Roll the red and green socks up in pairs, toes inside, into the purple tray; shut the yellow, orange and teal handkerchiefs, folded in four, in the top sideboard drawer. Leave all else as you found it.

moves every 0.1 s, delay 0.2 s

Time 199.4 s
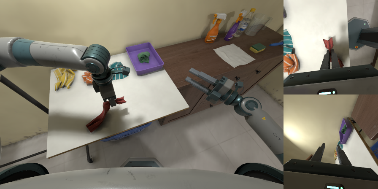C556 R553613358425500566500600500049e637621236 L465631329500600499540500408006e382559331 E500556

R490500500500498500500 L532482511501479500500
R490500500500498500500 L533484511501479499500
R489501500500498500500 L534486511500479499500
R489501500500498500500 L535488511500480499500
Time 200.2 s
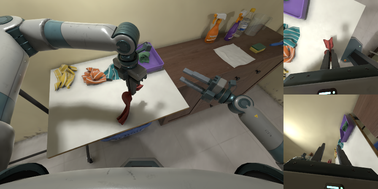C556 R546614359423500563500600500050e636623241 L489620337500600500578500437006e407554342 E500556

R489500500e497502509 L543493497501491499500e543494509
R490500500500498500500e498502509 L541494496501491499500
R491501500e501503509 L535497495500493500500
R494500500 L527497496500495500500
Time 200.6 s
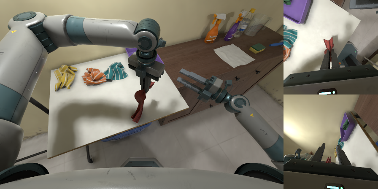C556 R542615359421500562500600500048e634624243 L505619337500600500585500447006e422553345 E500556

L516499497500497499500
R497499499
hold
L499499499
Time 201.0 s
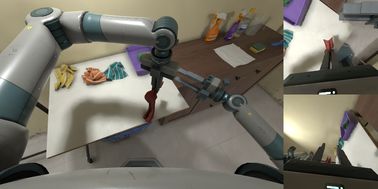C556 R540615360421500561500600500048e634624244 L513617336500600500588500452006e429552346 E500556

hold
hold
R495499499501499500500 L501499500
R490499498501498500503 L502499502
R484500498 L503499504
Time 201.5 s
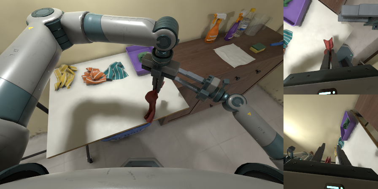C556 R540615360421500561500600500048e634624244 L514617336501600500588499453006e429552346 E500556

R480501497500498499495 L504499506
R477500497500497499500 L506499507
R476500496 L506499507
R475500495500497500500 L506499507501499501500
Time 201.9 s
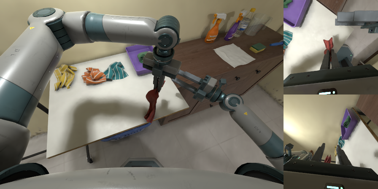C556 R535616359419500559500600501047e633625248 L515617338500600500588499452006e431552346 E500556

R475499494500497500496 L506499507
R476499493 L506499507
R477498493e502495515 L506499507
R481499494 L505499506
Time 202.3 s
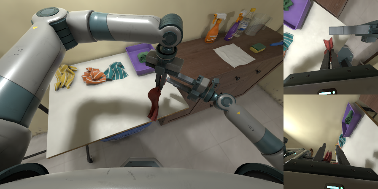C556 R526616358417500556500600501043e632625252 L518617341499600500588501453006e434552346 E500556

R485498495 L504499504
R490499496 L502499502
hold
hold
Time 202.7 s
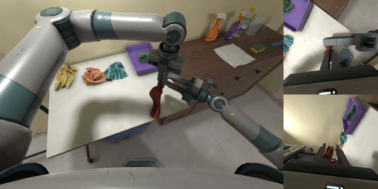C556 R521616356417500556500600501043e632624255 L520617343499600500588501453006e436552346 E500556

hold
R499499499
R499499499500500500460
R499499499500500500460
R499499499500500500465
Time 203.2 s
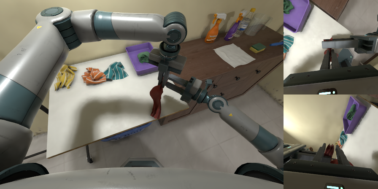C556 R520616356417500556500600501043e632624255 L520617344500600500588501453006e436552346 E500556

hold
hold
hold
hold
hold
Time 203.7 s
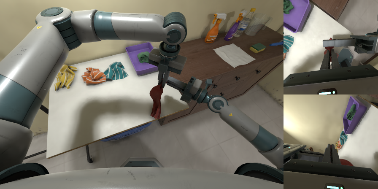C556 R520616356417500556500600501004e632624255 L520617344500600500588501453006e436552346 E500556

L499494499500501500540
L498489498499502499540
L496482498499503499540
L493478497500505500516
L491475495500506500500
L490476493500506500500
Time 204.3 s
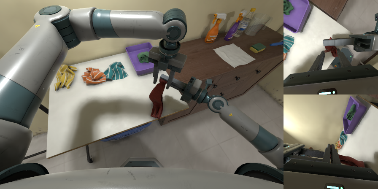C556 R520616356417500556500600501004e632624255 L519614343500600499587500451058e434549346 E500556

L491480493500505500500
L492485494500504500500
L495491496
L497496497500501500505
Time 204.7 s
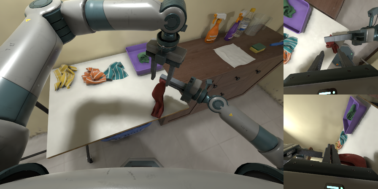C556 R520616356417500556500600501004e632624255 L516605341500600500583500445058e432545346 E500556

hold
L499499499500500500497
hold
hold
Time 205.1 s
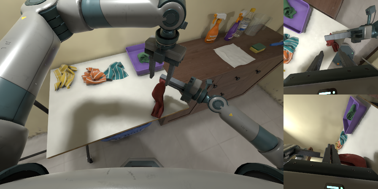C556 R520616356417500556500600501004e632624255 L516605341500600500583500444063e431545346 E500556

hold
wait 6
R498499499496500502500 L495497498500504500500
R498498500492501505500 L492496498500508500504
R498498500488501509500 L490494498500511500500
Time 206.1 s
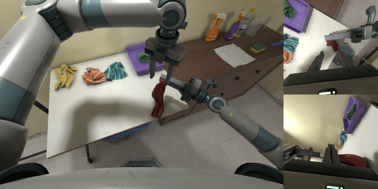C556 R520616356417500556499600500004e632624255 L516605341500600500582500443060e431545346 E500556

R498497500485500512500 L490494498500512500500
R497497500484500514500 L490494498500512500500
R497497500483500515500 L491494499500511500500
R497498500482500515500 L491495499500511500500
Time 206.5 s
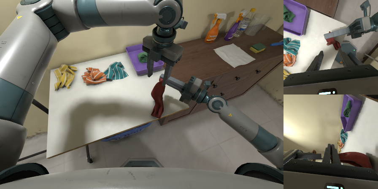C556 R520615357417498556487598483004e632625255 L513603341500600500573500432064e428544346 E500556

R497497500482499515500 L491495499500511500500
R497497500482499515500 L491495499500512500500
R497497500483499515500 L491495500500512500504
R498498500482499515500 L492495501500512500500
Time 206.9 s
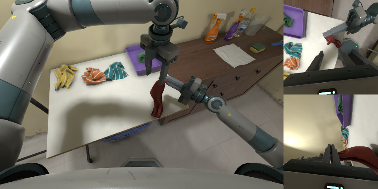C556 R519615357417495556470588463004e630626255 L510601341500600500563500423064e426544346 E500556

R498498500482498515500 L492495501500511500500
R498497500482498515500 L493494501500511500500
R497497500483498515500 L493495501500512500500
R497497500483498515500 L494495501501512500500e493495499
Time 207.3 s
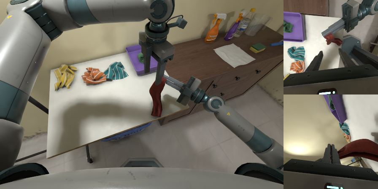C556 R519615357417493556456571444004e629628255 L507600341500600499552500414068e423543345 E500556

R497497500482498515500 L494496502501512500500e495496499
R498497500482498514500 L494495502500511500500
R498498500482498514500 L495496502500511500500
R498498500483498514500 L495496503500511500500
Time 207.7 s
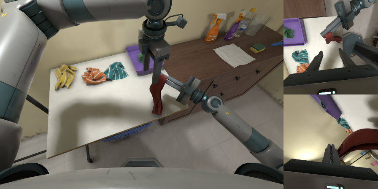C556 R518614358418489556446545429004e628629255 L505598342500600500537500407068e422542345 E500556

R497498500483497515500 L496496503500512500505
R497497499482497515500 L496496503500512500500
R498497499482497514500 L497496503500512500497
R499497500482497514500 L497497503500511500500
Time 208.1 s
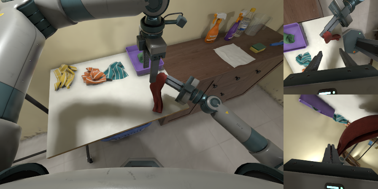C556 R518613358418487556443522421004e626630255 L505597344500600500525500403073e421542345 E500556

R499498499482497513500 L497497504500511500500
R498498499481497513500 L497497504500512500500
R498498499481497513500 L497496505501512499500
R499497500481497513500 L498496505501512499500
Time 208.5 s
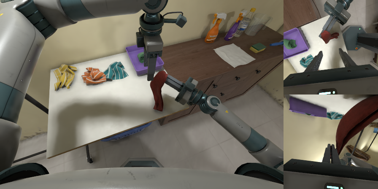C556 R517613358418486556444495417004e627629256 L504596345500600499511499401071e420542345 E500556

R499498499481496513500 L498496506500511500503
R499497499481496513500 L498497506500511500500
R499498499482497514500 L499497506500511500500
R499498499482497514500 L499497506500512500500
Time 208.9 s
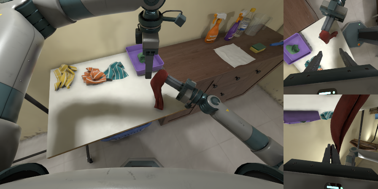C556 R517612358418486555451467419004e629627257 L503595348500600500497500400074e420542345 E500556

R498498499481497513500 L499497507500512500500
R498497499481496513500 L499497508501512500500
R499497499481496513500 L499497508501511500506
R499498499481496513500 L499497508501511500500
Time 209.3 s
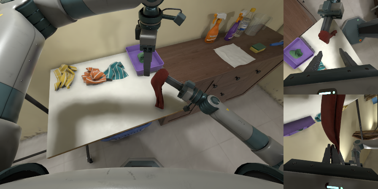C556 R517612358418485556462442428004e630626258 L503594350500600499483499401074e420542345 E500556

R499498499482497513500 L499497508500511500497
R499497499482497513500 L500497509500512500500
R499497499482496513500 L500498509500512500500e502493500
R499497499481496513500 L501498509500512500500e500490499
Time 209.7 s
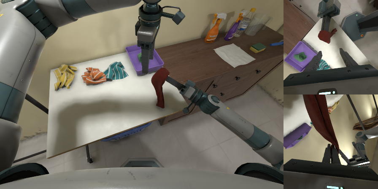C556 R517611358419484556477420444004e630625259 L504594354500600500467500405077e421542345 E500556

R499498499481496513500 L501498509500512500500
R498498499481496513500 L501498510500512499500
R498497500482496513500 L502497511501511499503
R498498499485497511500 L502497511501511499500
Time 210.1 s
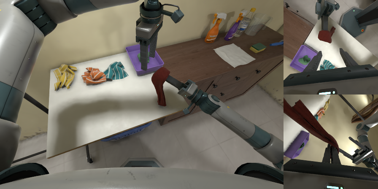C556 R517610358418484555492408461004e631624260 L504593357500600499456499410077e421539345 E500556

R499498499488498509500 L502498510501511500500
L501498507
L500499503500504500500
hold
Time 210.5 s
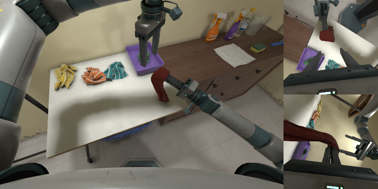C556 R517610358419483556504403475004e631624260 L505593361500600500445500417080e423539345 E500556

hold
hold
hold
hold
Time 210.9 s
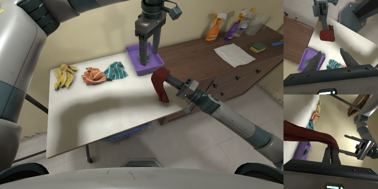C556 R517610358419483556504403476004e631624260 L505593362500600500444500417080e423539345 E500556

hold
R499499499499500500500
hold
R499499499
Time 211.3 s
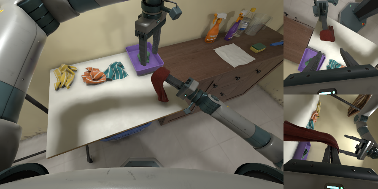C556 R517610358419483556504403476004e631624260 L505593362500600500444500417080e423539345 E500556

hold
hold
hold
hold
